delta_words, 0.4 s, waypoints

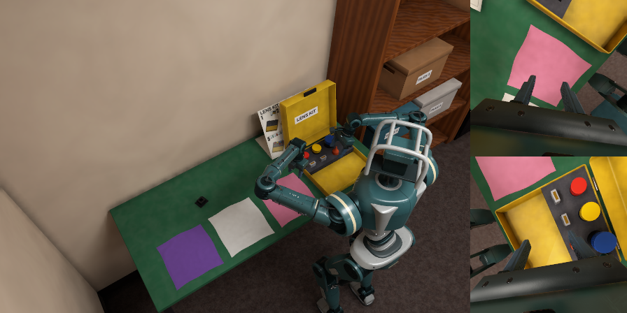R 422 1598 1345, -30 95 -9, -33 -1 94, 75. L 194 1596 1206, -1 100 -1, 74 0 -68, 51. Base. Camera 1764, -5 77 64, 100 7 0

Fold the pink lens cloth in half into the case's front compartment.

R left 70 down 13 near 51 tipaway 4 ccw 6 tipright 10 close 9 L left 50 down 20 near 36 cw 7 tipright 1 B500500500
